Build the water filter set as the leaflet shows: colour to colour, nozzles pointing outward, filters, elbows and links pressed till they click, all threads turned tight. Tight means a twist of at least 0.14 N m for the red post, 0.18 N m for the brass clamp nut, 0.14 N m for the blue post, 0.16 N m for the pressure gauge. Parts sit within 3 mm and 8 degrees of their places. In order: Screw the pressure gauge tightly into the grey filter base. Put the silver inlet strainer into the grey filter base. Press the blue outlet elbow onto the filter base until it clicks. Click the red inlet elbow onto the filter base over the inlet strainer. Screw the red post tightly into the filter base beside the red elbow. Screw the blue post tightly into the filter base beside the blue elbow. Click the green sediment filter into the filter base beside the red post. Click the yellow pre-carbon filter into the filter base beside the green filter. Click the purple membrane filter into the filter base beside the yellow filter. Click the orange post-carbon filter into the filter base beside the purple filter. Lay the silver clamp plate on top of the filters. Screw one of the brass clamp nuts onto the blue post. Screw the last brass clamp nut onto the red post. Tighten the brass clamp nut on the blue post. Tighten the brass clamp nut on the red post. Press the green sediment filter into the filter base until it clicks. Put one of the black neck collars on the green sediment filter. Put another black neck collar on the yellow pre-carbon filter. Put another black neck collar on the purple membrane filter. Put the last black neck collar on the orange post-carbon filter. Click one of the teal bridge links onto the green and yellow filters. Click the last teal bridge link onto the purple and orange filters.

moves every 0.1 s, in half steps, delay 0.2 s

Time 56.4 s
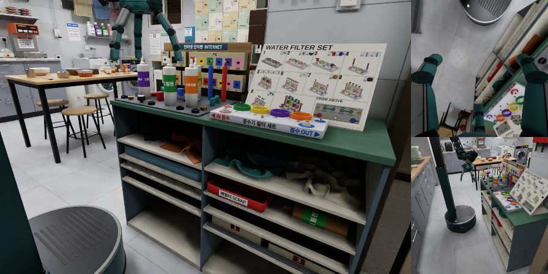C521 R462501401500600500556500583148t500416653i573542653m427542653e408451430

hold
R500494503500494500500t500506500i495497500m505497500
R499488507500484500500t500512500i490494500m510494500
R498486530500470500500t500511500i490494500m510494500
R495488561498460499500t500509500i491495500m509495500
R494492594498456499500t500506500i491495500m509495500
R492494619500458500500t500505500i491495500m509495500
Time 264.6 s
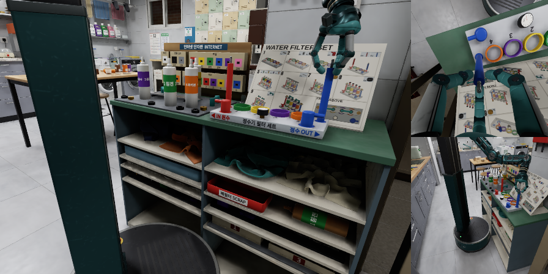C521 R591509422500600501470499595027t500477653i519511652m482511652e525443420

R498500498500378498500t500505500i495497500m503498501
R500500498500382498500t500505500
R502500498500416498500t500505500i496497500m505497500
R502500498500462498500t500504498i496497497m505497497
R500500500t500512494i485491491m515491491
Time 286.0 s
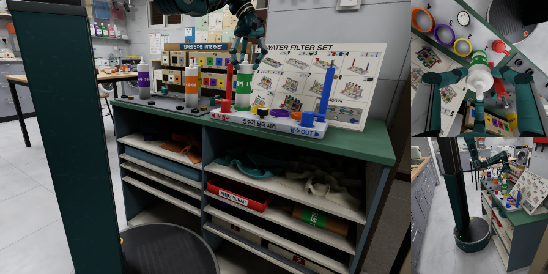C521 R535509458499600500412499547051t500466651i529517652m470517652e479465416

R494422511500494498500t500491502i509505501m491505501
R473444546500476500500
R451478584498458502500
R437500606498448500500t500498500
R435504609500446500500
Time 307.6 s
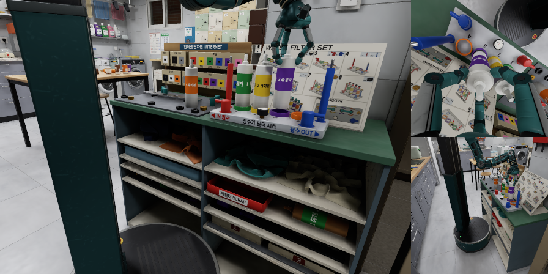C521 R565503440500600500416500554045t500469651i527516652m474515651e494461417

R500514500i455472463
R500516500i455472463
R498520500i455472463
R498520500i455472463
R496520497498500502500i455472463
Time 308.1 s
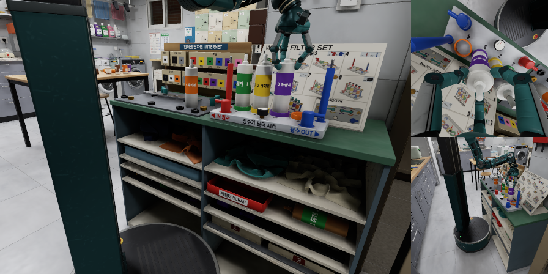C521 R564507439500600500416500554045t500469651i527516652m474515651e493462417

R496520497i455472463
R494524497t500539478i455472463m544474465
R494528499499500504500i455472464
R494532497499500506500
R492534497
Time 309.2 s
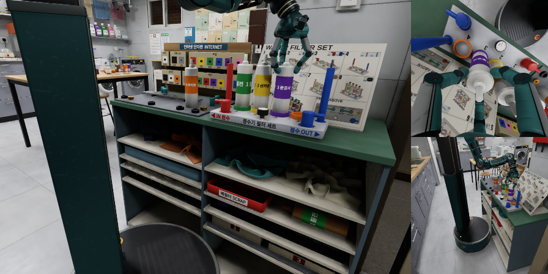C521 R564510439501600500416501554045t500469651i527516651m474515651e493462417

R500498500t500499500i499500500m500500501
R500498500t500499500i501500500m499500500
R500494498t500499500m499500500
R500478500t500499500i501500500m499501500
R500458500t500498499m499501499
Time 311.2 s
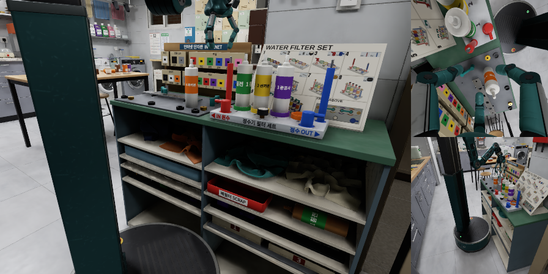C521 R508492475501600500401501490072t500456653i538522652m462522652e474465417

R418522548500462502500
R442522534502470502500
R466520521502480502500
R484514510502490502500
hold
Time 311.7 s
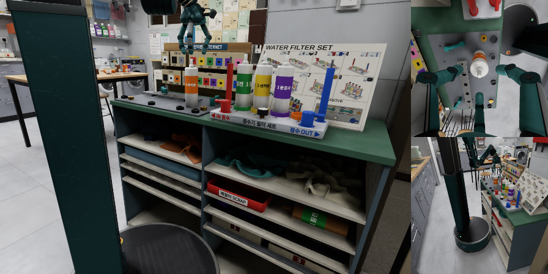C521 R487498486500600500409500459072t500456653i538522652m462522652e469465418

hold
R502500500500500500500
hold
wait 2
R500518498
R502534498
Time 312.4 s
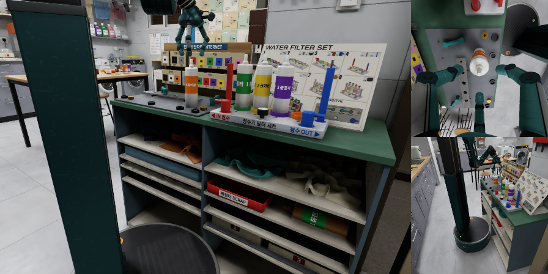C521 R486499487500600500410500456072t500456653i538522652m462522652e469465418

R502546500
R502548500
R500548500
R500542500t500503500i498499500m502499500
R500530500t500505500i496498500m504498500
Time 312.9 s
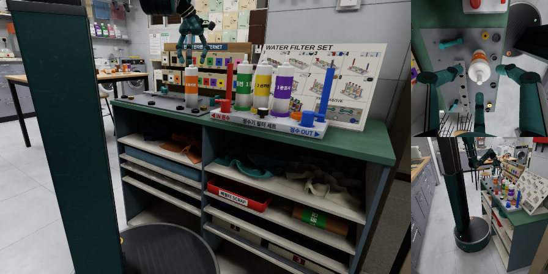C521 R486508487500600500410500456072t500456653i538522652m462522652e469465416

R500518500t500505500
R500508500t500505500i496498500m504498500
Rt500505500i496498500m504498500
Rt500505500i496498500m504498500
R500500500t500505500i496498500m504498500
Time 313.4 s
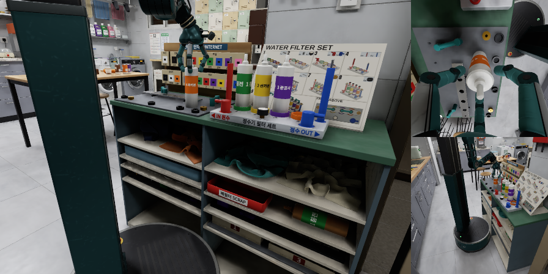C521 R486515487500600500410500456063t500461653i534520652m465520652e469466414

Rt500505500i496498500m504498500
Rt500505500i496498500m504498500
Rt500500499i499500500m504498500
Rt500508497i491495497m508495497
Rt500524490i472484486m528484486
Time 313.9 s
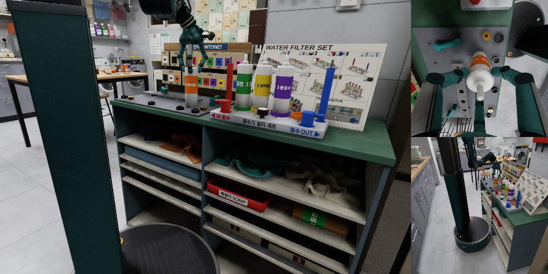C521 R486515487500600500410500456050t500468653i530517653m471517653e469466414

Rt500537480i457475470m542476470
R500496500t500540476i454473463m546473463
R500484500i454474464m546474464
R502470498502502498500
R517454495507506497500
R538446490513512496500
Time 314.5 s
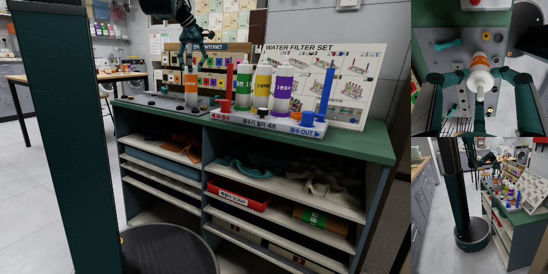C521 R486513487500600500410500456045t500471651i527516651m472516651e469466414

R571448483517528496500
R599456475517544496500
R614462471513552496500
R616464471511552496500
R617462473509550497500
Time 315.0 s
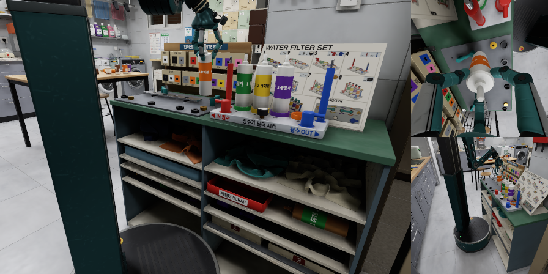C521 R503501483504599512402507480045t500471651i527516651m472516651e470466412

R617460473507548497500
R616458469503546496500
R614456467502542498500
R613456463502540498500
R610458456502540498500
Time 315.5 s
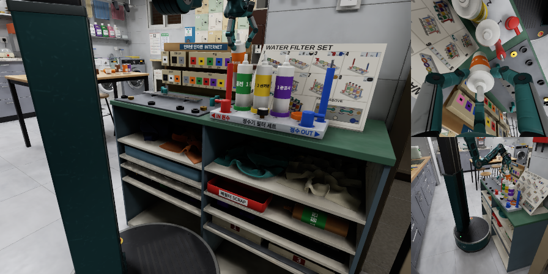C521 R534491476512598514403509524045t500471651i527516651m472516651e478464419

R605462445503540496500
R599466432503538496500
R589474419503538494500
R577484407505538493500
R566498397503538494500
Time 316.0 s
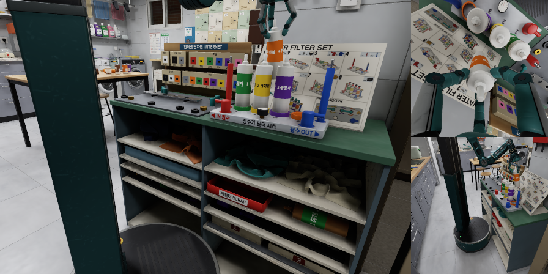C521 R562481461518598512417508556045t500471651i527516651m472516651e493460426

R557512391500536500500
R548538400496534516500
R539560417492532529500
R524578449489524531500
R512582477492514525500
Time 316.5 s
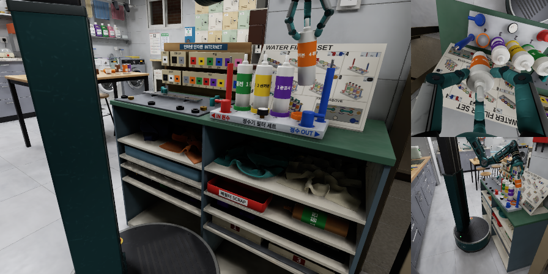C521 R577486435516599506440505580045t500471651i527516651m472516651e502458420

R503568494496506516500
R500544500
R496520501
hold
R500498500
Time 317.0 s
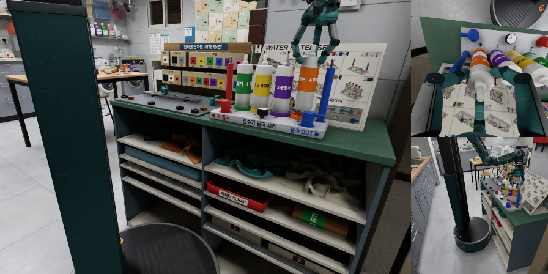C521 R579503430500600500447500585045t500471651i527516651m472516651e510454420

hold
hold
hold
hold
R500500498
R501504496
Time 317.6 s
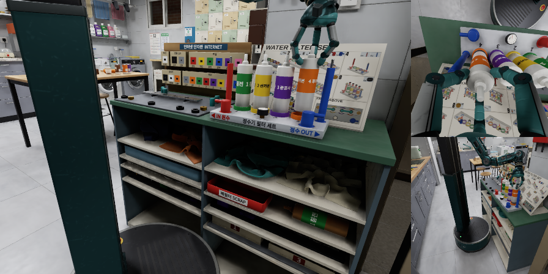C521 R579503430500600500447500585045t500471651i527516651m472516651e509455420

R501508496502500502500
R498512498
R500514500
R498514500
R500516500
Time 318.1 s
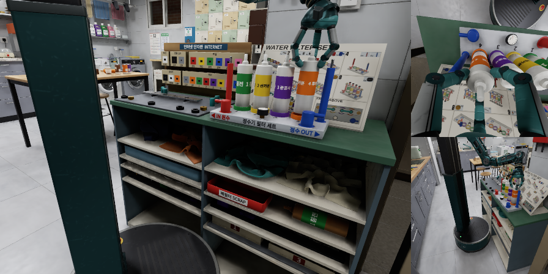C521 R579505429499600501447499585045t500471651i527516651m472516651e509454419

R500520500t500538478
R498520500
R496518499
R494518499500500502500
R494524499
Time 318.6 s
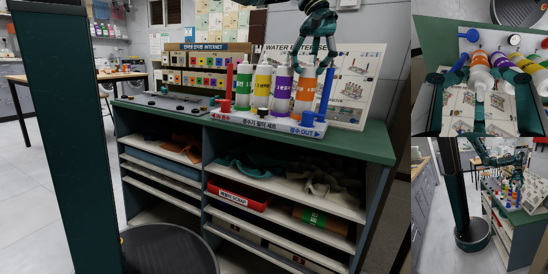C521 R579509429500600501447499585045t500471651i527516651m472516651e509455419

R494528499499500504500
R494530499t500539477i455474465
R492532497499500506500
R492534497
hold
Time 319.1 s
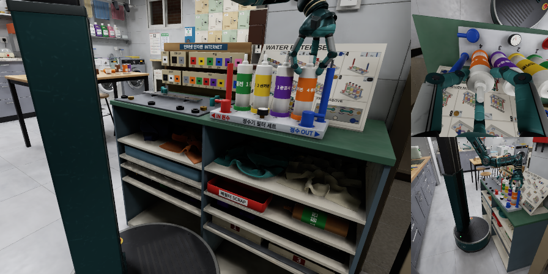C521 R579510429500600501447500585045t500471651i527516651m472516651e509454419

hold
R494522499
R498510500499500504500t500530485i463479477m537479477
R500504500500500502500t500511496i486492495m514492495
R500498500t500499500i499500500m500500501
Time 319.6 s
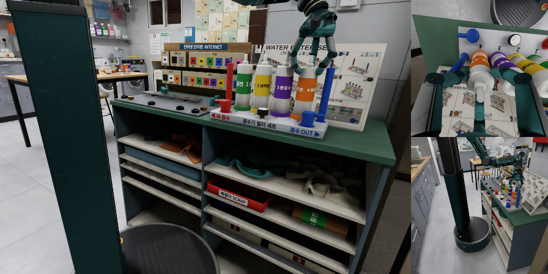C521 R579510429500600500447499585045t500471651i527516651m472516651e510454419

R500498500500500500500t500499500i501500500m499500500
R500494500t500499500m499500500
R500478500498498500500t500499500i501500500m499501500
R500458500t500498500i501501500
R495432503500500500500t500490500i507504500m493504500
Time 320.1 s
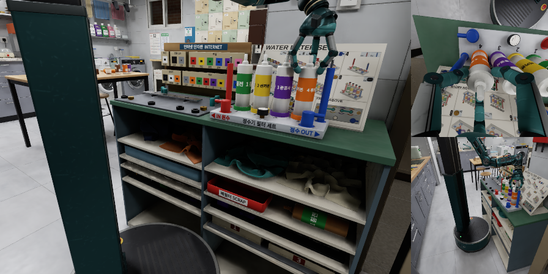C521 R579509429499600500447499585051t500468652i530517652m470517652e509455419

R486418512500498500500t500485500i512507500m488507500
R456430538500478500500t500485501i512507501m488507501
R424454563500454500500
R403470576500442500500m496502500
R401476580500438502500
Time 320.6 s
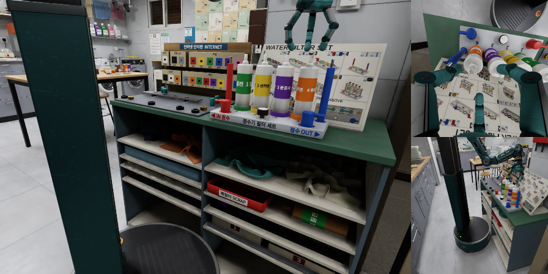C521 R573492434500600500438500578079t500452652i541524652m459524653e508455421

R402482582500440502500t500499500
R404486583500446502500
R406490585502452502500
R406494587502458502500
R406498589502464502500
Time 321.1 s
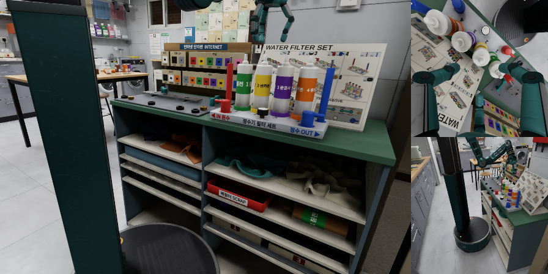C521 R548486456501600499407501537084t500449653i543525653m456525652e491461423

R406502589500472502500
R408504589500478502500
R409506589502482500500
R409506589502484502500
R408504587502488502500
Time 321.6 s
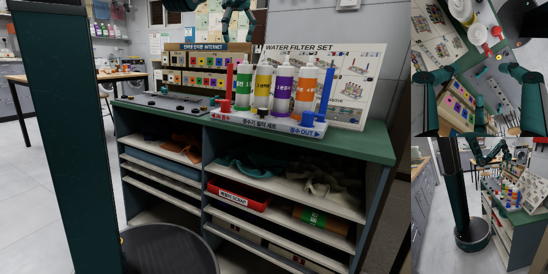C521 R523486479501600499400501510084t500449653i543525653m456525652e482462428

R408502587502492502500
R408500587502494500500
R406496587502494500500
R404492585
R405488581500496502500
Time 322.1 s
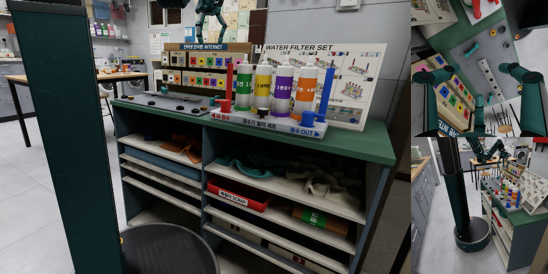C521 R499487502501600500400501501084t500449653i543525653m456525652e475457441

R403484578
R403478578502500500500
R403476576
R413476568502504502500
R425482555502506502500
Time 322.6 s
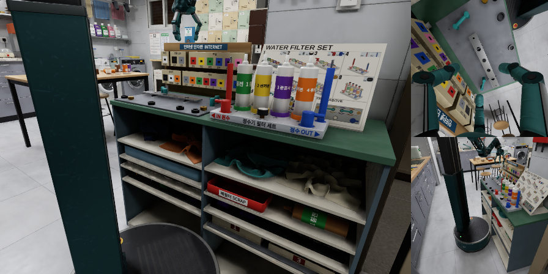C521 R473483523501600500400501499084t500449653i543525653m456525652e464446458

R447492541500510500500
R468500525500510500500
R486502512
hold
R500500498500502502500
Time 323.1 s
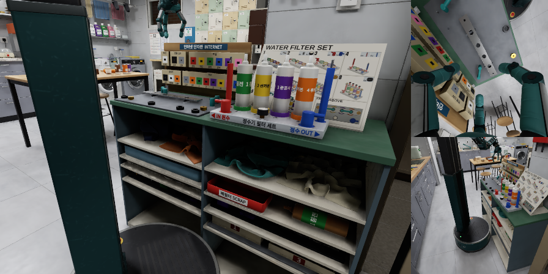C521 R458480535500600500400501505084t500449653i543525653m456525652e454431471

hold
R500500500500500500500
hold
R500506500
R500516498e500518498
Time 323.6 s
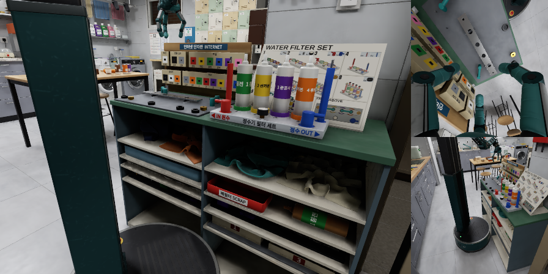C521 R458480535500600500400500506084t500449653i543525653m456525652e454430472

R500528498e500532498
R502538498e500542500
R502544500e500542500
R500554500e500544500
R500550500e500544500
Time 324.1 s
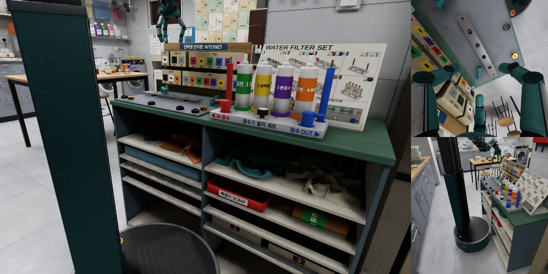C521 R458487535500600500400500506084t500449653i543525653m456525652e454435472

R500544500e500544500
R500540500e500544500
R500542500e500544500
R500544500e500544500
R500544500e500544500
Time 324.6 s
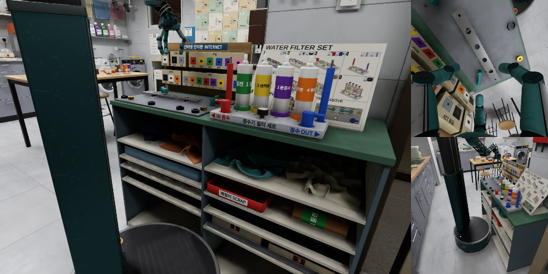C521 R458499535500600500400500506084t500449653i543525653m456525652e454447472

R500544500e500544500
R500544500e500544500
R500544500e500544500
R500542500e500544500
R500542500e500544500
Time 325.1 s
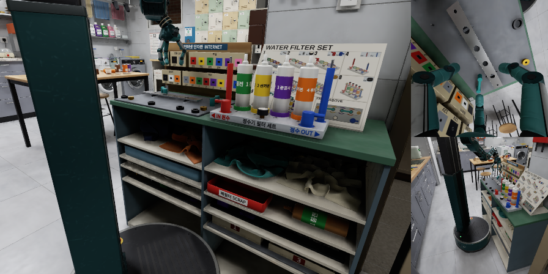C521 R458511535500600500400500506084t500449653i543525653m456525652e454459472

R500544500e500544500
R500542500e500544500
R500542500e500544500
R500542500e500544500
R500538500e500544500
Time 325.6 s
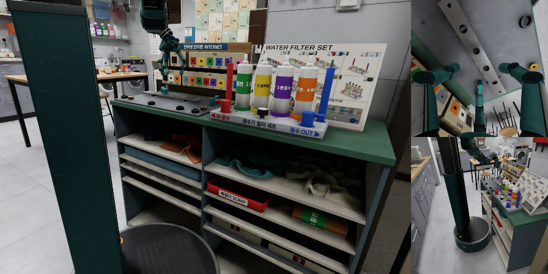C521 R458523535500600500400500506084t500449653i543525653m456525652e454470472

R500528500e500540500
R500516500e500524500
hold
hold
hold
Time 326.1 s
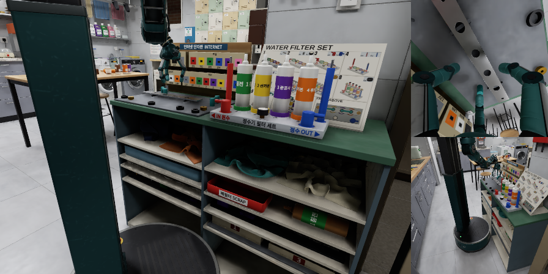C521 R458530535500600500400500506084t500449653i543525653m456525652e454480472

hold
hold
R500502500
R500518500
R500536500
R500538498
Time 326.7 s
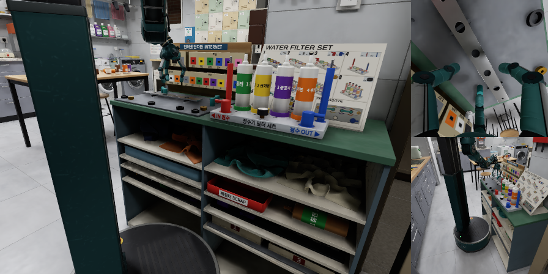C521 R458530535500600500400500506084t500449653i543525653m456525652e454480472

R502528498
R502516500
hold
R500500500
hold
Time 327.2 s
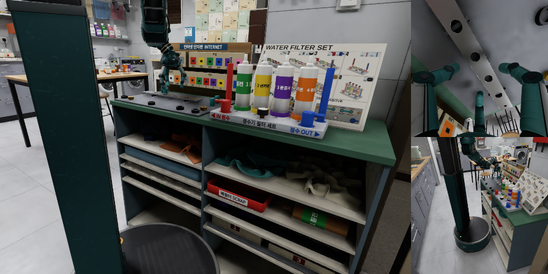C521 R458538535500600500400500506084t500449653i543525653m456525652e454481471

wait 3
R498520500
R498540502
R498548502
R500542502t500503500i498499500m502499500
R500532500t500505500i496497500m504497500
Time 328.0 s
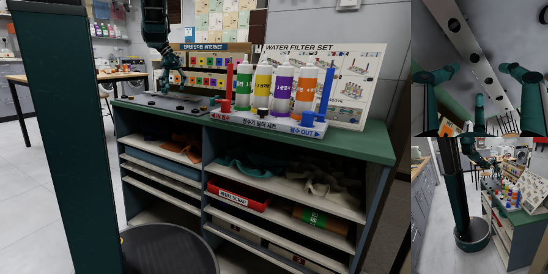C521 R458542535500600500400500506084t500449653i543525653m456525652e454480471

R500520500t500505500
Rt500505500i495497500m504498500
R500502500t500505500i495497500m504498500
Rt500505500i495497500m504498500
Rt500505500i495497500m504498500
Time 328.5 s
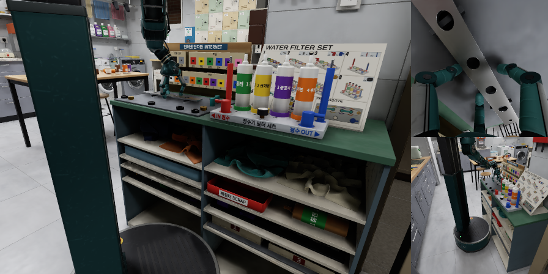C521 R458549535500600500400500506075t500455653i539523653m460523652e454479473

Rt500505500i495497500m504497500
Rt500505500i495497500m504497500
Rt500500499i499499500m504497500
Rt500499500m505497500
hold
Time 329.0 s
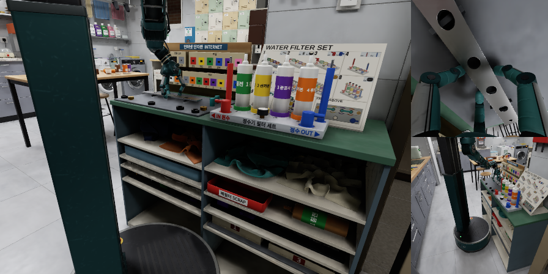C521 R458549535500600500400500506061t500462653i533519653m466520653e454479473

Rm505497500
Rm505497500
Rm505497499
Rt500504499i494497498m505497498
Rt500510498i486492496m512493496
Rt500515496i479488493m518489493
Rt500514496i478487492m520489492
hold
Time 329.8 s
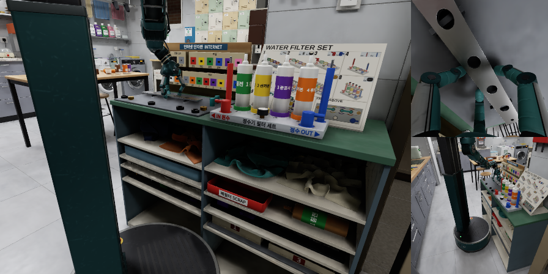C521 R458549535500600500400500506056t500464652i534520653m471517652e454479473

hold
Rm513492494
hold
hold
R500484498
R507468497
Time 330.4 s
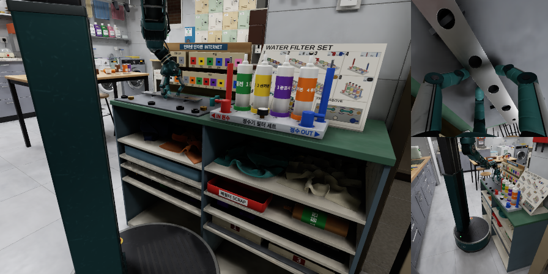C521 R458549535500600500400500506048t500471651i535520653m477513651e454479473

R530458488502502500500
R558456477
R585460460500502500500
R605464451
R614472443498502500500
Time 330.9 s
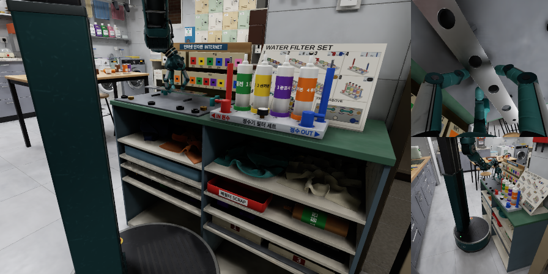C521 R466540532500600501400500507048t500471651i536521653m477513650e458485468

R615476437
R613478434
R612478432
R609472434
R607464435
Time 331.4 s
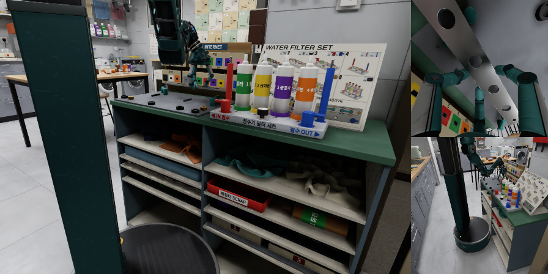C521 R495534516500600500400500508048t500471651i536521653m477513650e472498456

R596458444
R580462452
R558476466
R538490479
R518496491
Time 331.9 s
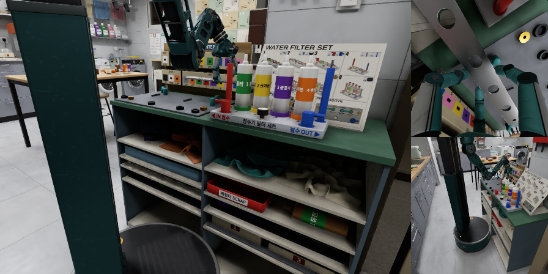C521 R520525501500600500400500508048t500471651i536521653m477513650e484502449

hold
hold
hold
R500496500
R500486500e500486500
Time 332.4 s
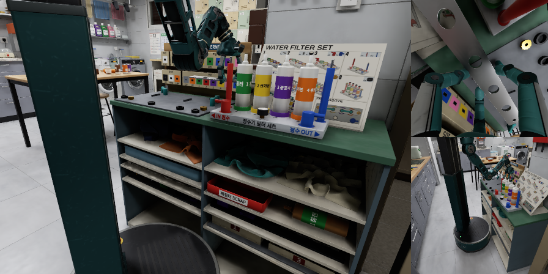C521 R524525499500600500400500508048t500471651i536521653m477513650e486502448

R500470500e500470500
R498456500e500458502
R498446500e501454504
R500446500e501452504
R500450500e502454502
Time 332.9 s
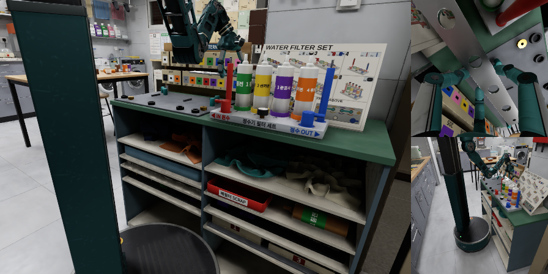C521 R524518499500600500400500508048t500471651i536521653m477513650e486497448

R500456500e500456500
R500458500e500456500
R500456500e500456500
R500456498e500458500
R500456498e500458500
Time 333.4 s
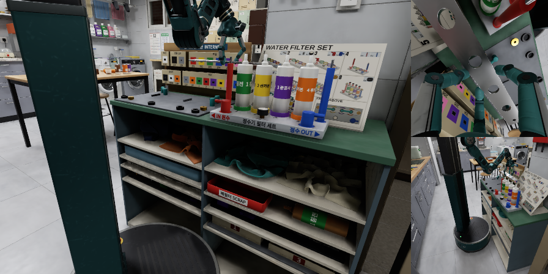C521 R524505499500600500400500508048t500471651i536521653m477513650e486485449

R500458500e500458500
R500462500e500458498
R498474500e499466496
hold
hold
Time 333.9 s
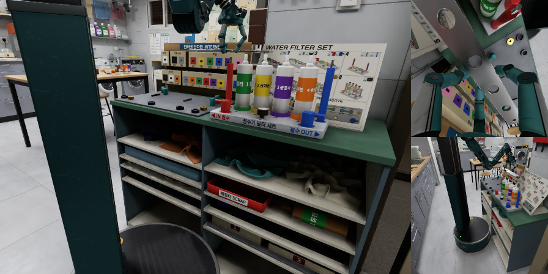C521 R524495499500600500400500508048t500471651i536521653m477513650e486474449

hold
hold
hold
R508488487500498500500
R519480470500496500500
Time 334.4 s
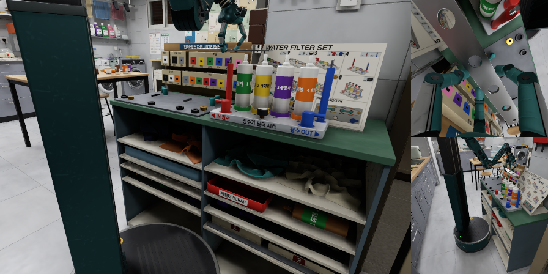C521 R523495499500600500400500508048t500471651i536521653m477513650e486472448

R535486443
R549494418
R556498397
R556494385
R551490378
